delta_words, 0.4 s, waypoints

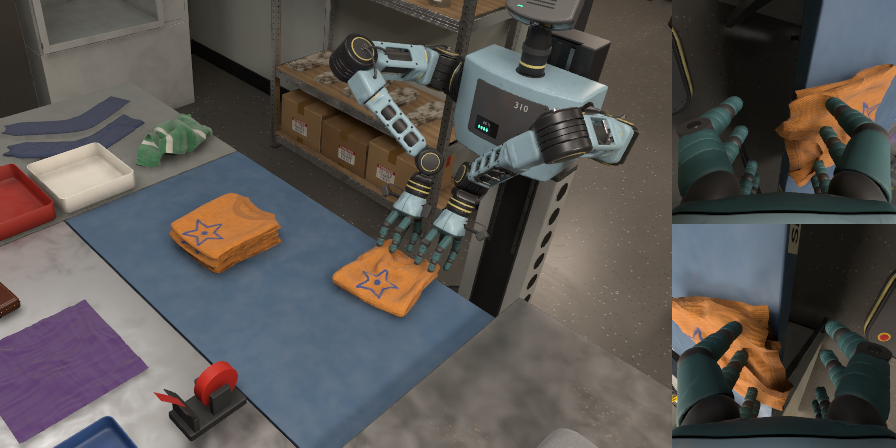R 213 984 1235, -29 86 -41, 53 51 68, 86, tips 19 -51 131, 19 51 131, -19 51 131, -19 -51 131. L 299 983 1172, -33 86 -38, -53 -51 -67, 86, tips 19 51 131, 19 -51 131, -19 -51 131, -19 51 131. Base. Camera 994, 4 60 80, 100 -7 0

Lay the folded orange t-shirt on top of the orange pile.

R left 2 down 12 tipnear 1 tipleft 1 close 2t500500500i500500500m500499500r500500501 L right 2 down 11 away 2 tipnear 1 close 2t500500500i500501500m500500500r500499500 B500500500
